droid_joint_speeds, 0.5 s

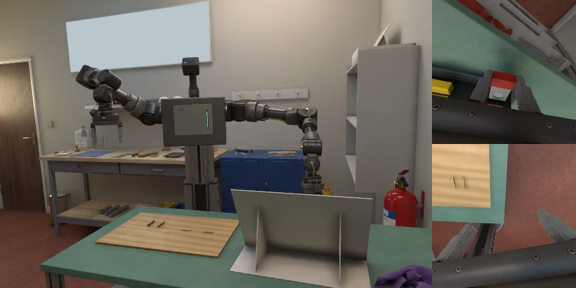R joints 141 46 -130 115 -76 31 150, 455 -365 390, 0 0 -100, 0 -100 0, 110. L joints 78 69 -111 83 -39 -7 109, 521 578 53, 34 3 -94, -8 100 0, 39. Torso joints 864. Base. Camera 1904 210 557, -99 -5 -14, -4 100 -4

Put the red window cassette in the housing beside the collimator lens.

[0.00, 0.00, 0.00, 0.00, 0.00, 0.00, 0.00, 0.00, 0.00, -0.06, 0.02, -0.09, -0.02, 0.04, -0.01, 0.73, 0.000, 0.000, 0.000, 0.000]
